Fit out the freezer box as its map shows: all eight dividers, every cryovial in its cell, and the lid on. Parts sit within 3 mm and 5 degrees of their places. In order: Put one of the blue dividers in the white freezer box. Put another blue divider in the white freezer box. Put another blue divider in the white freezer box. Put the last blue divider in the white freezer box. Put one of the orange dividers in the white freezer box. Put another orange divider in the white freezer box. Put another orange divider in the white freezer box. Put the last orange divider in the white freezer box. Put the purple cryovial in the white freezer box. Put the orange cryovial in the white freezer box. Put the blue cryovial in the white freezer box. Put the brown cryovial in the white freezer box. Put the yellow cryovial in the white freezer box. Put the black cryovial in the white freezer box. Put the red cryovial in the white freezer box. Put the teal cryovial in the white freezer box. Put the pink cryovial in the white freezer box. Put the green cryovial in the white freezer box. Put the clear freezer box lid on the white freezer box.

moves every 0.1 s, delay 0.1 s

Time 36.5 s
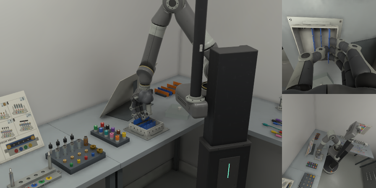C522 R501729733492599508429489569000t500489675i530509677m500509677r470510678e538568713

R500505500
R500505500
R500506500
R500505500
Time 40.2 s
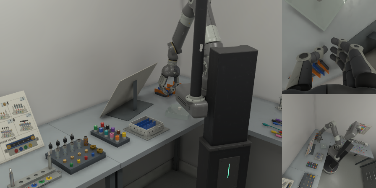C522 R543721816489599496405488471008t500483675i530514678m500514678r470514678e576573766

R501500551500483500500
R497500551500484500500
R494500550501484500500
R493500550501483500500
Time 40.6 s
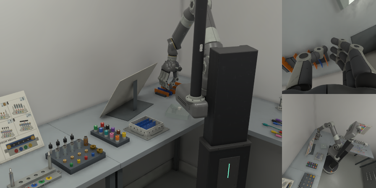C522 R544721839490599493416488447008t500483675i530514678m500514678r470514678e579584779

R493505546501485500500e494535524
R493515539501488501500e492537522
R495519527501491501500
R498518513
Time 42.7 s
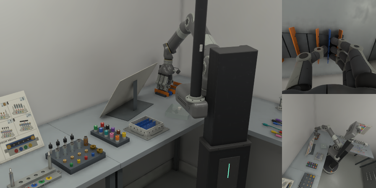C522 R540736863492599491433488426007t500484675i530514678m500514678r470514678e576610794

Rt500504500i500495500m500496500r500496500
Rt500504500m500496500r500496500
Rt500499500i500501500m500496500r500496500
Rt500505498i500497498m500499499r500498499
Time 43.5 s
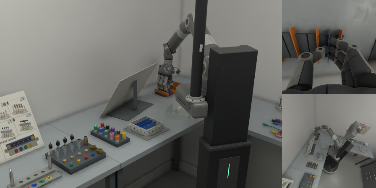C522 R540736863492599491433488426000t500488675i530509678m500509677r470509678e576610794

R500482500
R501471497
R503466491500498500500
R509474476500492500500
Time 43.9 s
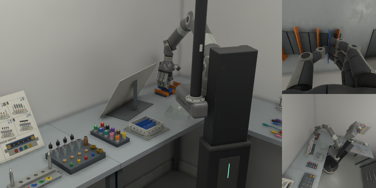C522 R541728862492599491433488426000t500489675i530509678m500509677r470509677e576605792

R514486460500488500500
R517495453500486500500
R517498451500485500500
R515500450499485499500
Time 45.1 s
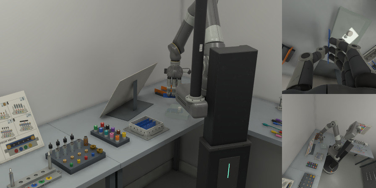C522 R549721801498600491492490401000t500489675i530509678m500509677r470509677e584570764

R481500451499485500500
R480500452500485500500
R480499452500485500500
R480499452500485500500
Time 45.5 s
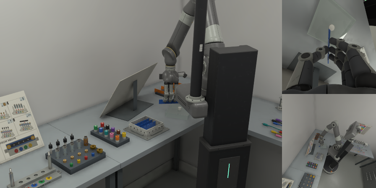C522 R541721779501600491516491402000t500489675i530509678m500509677r470509677e579565756

R480500452499485500500
R479500452499485500500
R479500452500485500500
R478500452500485501500
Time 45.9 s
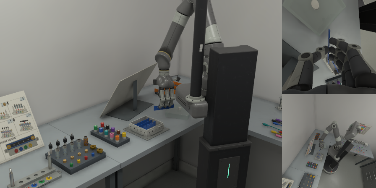C522 R532721757503600491538491408000t500489675i530509678m500509677r470509677e571563749

R478500452499485501500
R479500453499485500500
R479501454500485500500
R481504458500487501500
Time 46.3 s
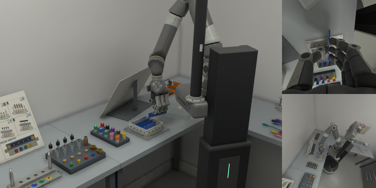C522 R522721736505600493559491420000t500489675i530509678m500509677r470509677e562563742

R484507465499489501500
R490509479499493500500i500491497
R496510491e485506496
R499507497
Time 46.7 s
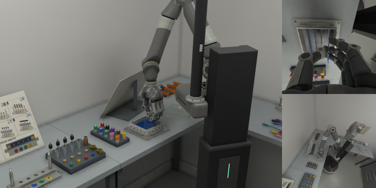C522 R515723721506600494572491431000t500489675i530509678m500509677r470509677e552565738

R500503499
hold
hold
hold
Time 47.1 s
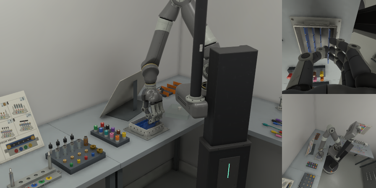C522 R515726720506600493572491431000t500489675i530509678m500509677r470509677e549566737

R500500500
R500502501500499500500
R500505501
R499506501500500499500
R499505501
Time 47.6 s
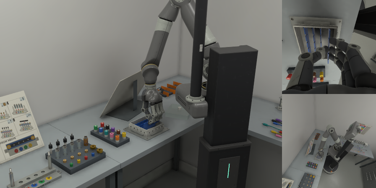C522 R515727720506600493572491431000t500489675i530509678m500509677r470509677e548567737

R500505501
R500505500
R500505500
R500505500
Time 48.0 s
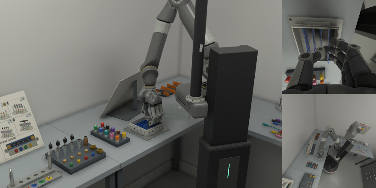C522 R515729721507600493572490431000t500489675i530509678m500509677r470509677e545569738

R500505500
R500505500
R500506500
R500505500
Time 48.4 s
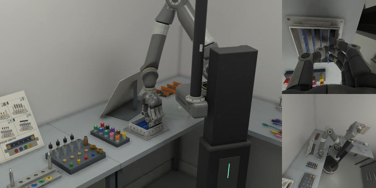C522 R515732721507600493572490431000t500489675i530509678m500509677r470509677e543570738

R500503500
hold
hold
R501499500t500509496i500495498m500495498r500495498
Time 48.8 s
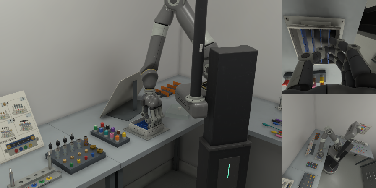C522 R515733721507600493572490431000t500489675i530508678m500509677r470509677e542571738

Rt500501500i500499500m500499500r500499500
R500499500t500499500i500501500m500501500r500501500
R500498500t500498500i500503500m500503500r500503500
Rt500498500i500503500m500503500r500503500
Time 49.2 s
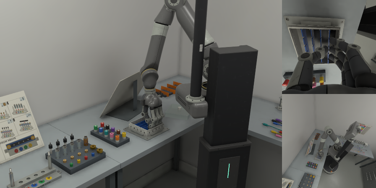C522 R515733721507600493572490431000t500487676i530510679m500510678r470510678e542571738

hold
Ri500502500
R500498500t500499500m500501500r500501500
R500491500t500498499
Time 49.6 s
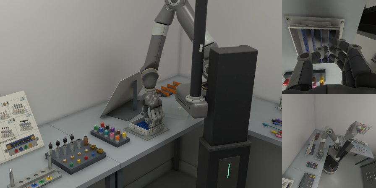C522 R515732721507600493572490431003t500486676i530512678m500512678r470512678e542571738

R500482501t500499500i500503500m500501500r500501500
R501473504500501500500t500499500i500502500m500501500r500501500
R503468510500503500500m500502500r500502500
R507477522499506500500
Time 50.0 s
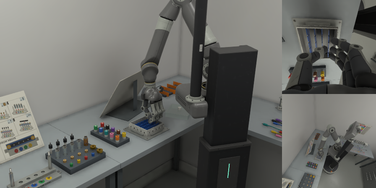C522 R515723722506600494571491430006t500484675i530514678m500513678r470513678e550566738

R509489532499508499500t500499500
R507496529499508499500
R505499520500506500500
R503500510
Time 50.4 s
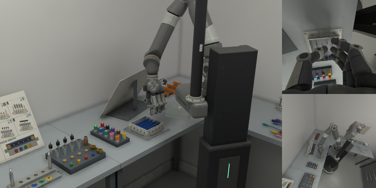C522 R518718734506599492563490423008t500484675i530514678m500514678r470515678e561562741

hold
hold
hold
Rt500499501i500501500r500501501
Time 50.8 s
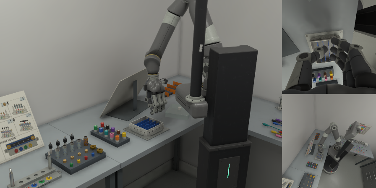C522 R519718735506600492562490422008t500483675i530514678m500514678r470515678e562562741

Rt500489505i500516505m500511504r500515505
Rt500468508i500554506m500535507r500549507
Rt500440504i500582494m500560504r500577497
Rt500438498i500581482m500562497r500584480
Rt500452493i500560474m500544493
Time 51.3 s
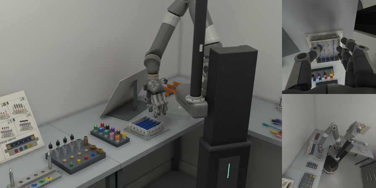C522 R519718735506600492562490422067t500456684i530562685m500547685r470559686e562562741

hold
Rt500487495i500515488r500515489
Ri500507494r500510493
R501500501500501500500t500501498m500497499r500509493
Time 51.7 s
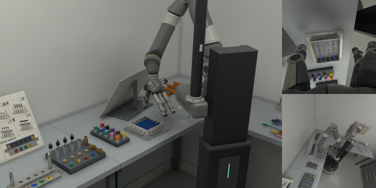C522 R519718735506600492562490422152t500411678i530621660m500589679r470616664e562562741

R504500508500503500500t500510499m500489500
R508500518500505500500t500511499m500489499
R513501530500508500500t500510499m500489499
R518502540500511500500t500508500m500489500
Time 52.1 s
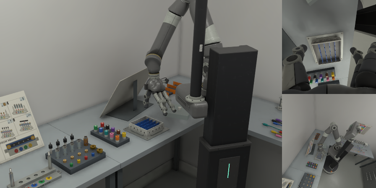C522 R520718739506600492559490420139t500417676i530625657m500580679r470624657e564562742

R520502545500513500500t500507500m500488500
R521502547500514500500t500506500m500488500
R521502548500514499500t500507500m500488500e513504515
R521502549500514499500t500507499m500488500e512505515
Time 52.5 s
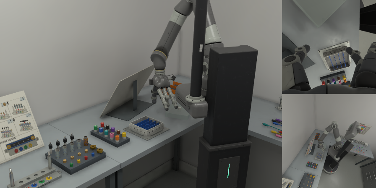C522 R529719758504599491542490410117t500426676i530625657m500566678r470625657e571563749

R520502548500514500500t500508499m500488500
R520502548500514500500t500508500m500488500
R521502549501514499500t500509500m500488500
R519502549501513500500t500509500m500488500
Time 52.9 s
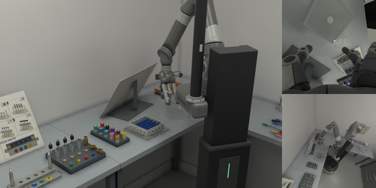C522 R538720780502599489521489403095t500434676i530625657m500552678r470625657e578566757

R518502548500513500500t500510500m500488500
R519502549500514500500t500510500m500488500
R518501550501514500500t500510500m500488500
R515501550501514500500t500511500m500488500
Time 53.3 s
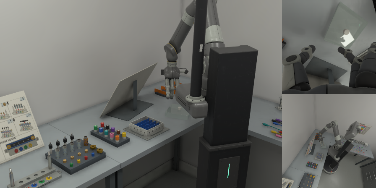C522 R547721802500599488500488401070t500444676i530625657m500538678r470625657e584571766

R514501550500514499500t500512500m500488500
R513502551500514500500t500512500m500488500e501517519
R511501551501514500500t500512500m500495500e500519519
R508501551501513500500t500512500m500495500
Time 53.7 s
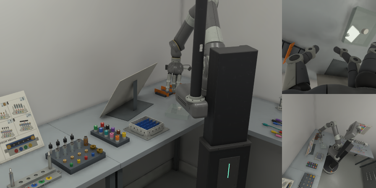C522 R553721825497599488478488403043t500457676i530625657m500523678r470625657e587579775

R507501551501513500500t500512500
R506501552501514500500t500513500
R503500552500514500500t500512500
R501500552500514500500t500504499i500499501m500493498r500499501
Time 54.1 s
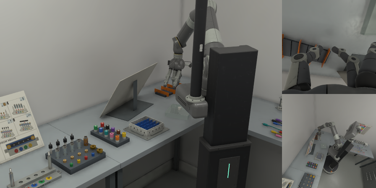C522 R557721848495599489458488410025t500470676i530625657m500519678r470625657e587590784

R502500553501514500500t500503500i500499500m500499500r500501500
R502502551501513500500t500504499m500495499r500499501
R501510544501511500500t500510497i500497502m500489496r500494505
R500518535502509500500t500501500i500503497m500501500r500499500
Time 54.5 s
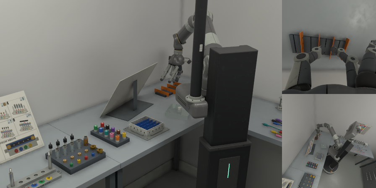C522 R558722871493599489440487421016t500477676i530621660m500516678r470625657e585607794

R500520521502505500500t500500501i500505496m500506502r500505496
R500517508501502500500i500509492m500509503r500503497
R500509502i500505496r500503497
Ri500504496r500505496
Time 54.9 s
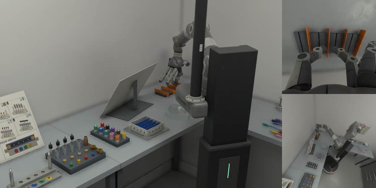C522 R558730881492599490433487427014t500479676i530621660m500517678r470620661e583622799

R500500500i500502498r500509492
Rt500501500i500501499m500499500r500507494
Rt500504499i500498501m500494498r500503498
Rt500501500i500499500m500499500r500501499
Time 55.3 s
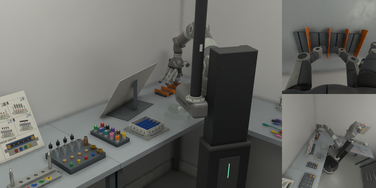C522 R558730881492599491433488427016t500479676i530625657m500518678r470623658e583622800

Rt500501500i500501499r500501499
hold
Rm500501500
hold
R500501500
R499506499
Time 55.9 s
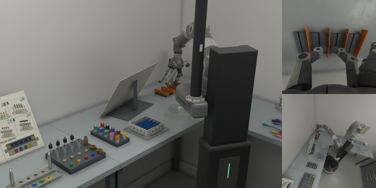C522 R558730882492599491433488427013t500481676i530625656m500517678r470624657e583622799

R498511498
R498513498501499500500
R499512499
R500506500
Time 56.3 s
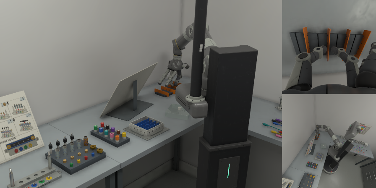C522 R557735881492599491433488426013t500481676i530625656m500517678r470625657e583623800

hold
R500500500
Rt500505500m500495500
hold
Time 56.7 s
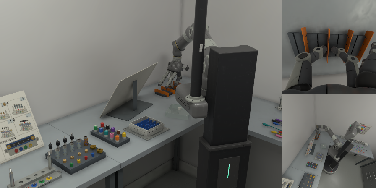C522 R557736881492599492434489426013t500481676i530625656m500517678r470625657e583624800

Rt500505500
Rt500505500m500495500
Rt500505500m500495500
Rt500500499m500495500
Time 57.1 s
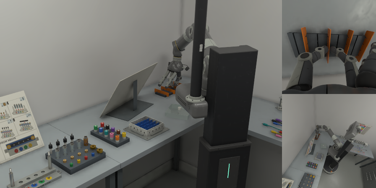C522 R557736881492599492434489426003t500486676i530625656m500512678r470625657e583624800

Rt500503498i500499501m500495497r500499501
Rt500510495i500494505m500486492r500496504
Rt500517492i500493506m500478488r500493506
Rt500517492i500492506m500478488r500491507
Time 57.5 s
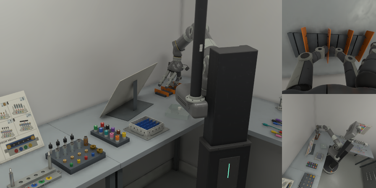C522 R557736881492599492434489426000t500487675i530624658m500508677r470624658e583624800

Ri500492506r500490507
R500495500i500492506r500494505
R500487500i500492505r500498502
R500477498i500492505
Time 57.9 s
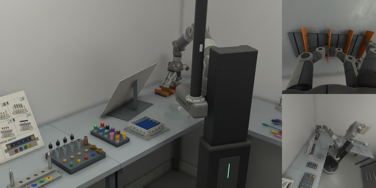C522 R557736881492599492434489426000t500488675i530614665m500508677r470608670e583624800

R500468495t500515493i500492505r500499500
R499469486i500492505
R497480470i500492505
R495490458499501500500i500491504
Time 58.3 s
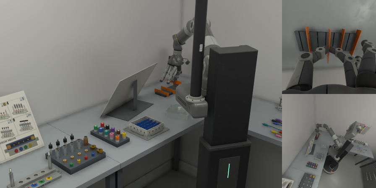C522 R557724878492599492434489426000t500489675i530604671m500508677r470604673e584613797

R495495452e501460479
R495498450499500501500e500463478
R494500448
R493500448
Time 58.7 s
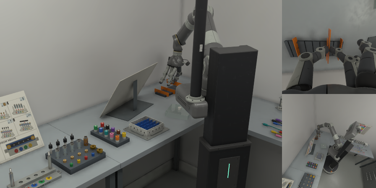C522 R555721858491599492433488427000t500489675i530595676m500508677r470602674e585594787

R492500449498500500500
R491500449
R491500450
R489500450499500501500
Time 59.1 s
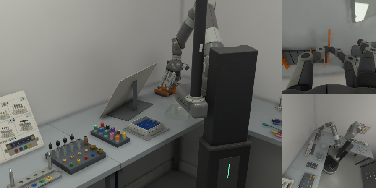C522 R551721835491599491433488427000t500489675i530595676m500508677r470602674e584582777

R487500450
R486500451
R485500451
R484500451
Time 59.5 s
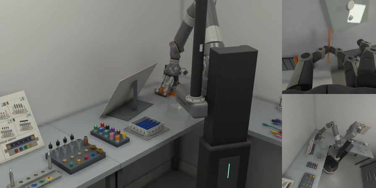C522 R545721812490599491433487427000t500489675i530595676m500508677r470602674e582573768

R483500451
R482500452499500501500
R481499452
R481499452
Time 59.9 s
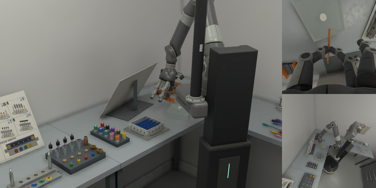C522 R538721791490599491433486427000t500489675i530595676m500508677r470602674e578567759

R481500453498500500500
R480500453e484494483
R479500453499500501500e483494481
R479500454
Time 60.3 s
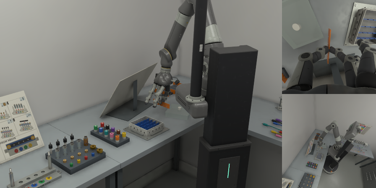C522 R529721769490599490433485427000t500489675i530595676m500508677r470602674e572564751

R479500454
R478500454
R478500453
R479501456499500501500
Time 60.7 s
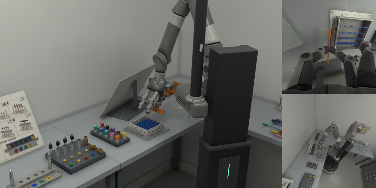C522 R519721748489599490433485427000t500489675i530595676m500508677r470602674e564562742

R482505462
R486508471
R492509483
R497508493
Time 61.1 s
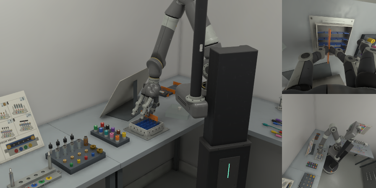C522 R511723731488599489433484428000t500489675i530595676m500508677r470602674e555563735

R500506499
hold
hold
R500500500
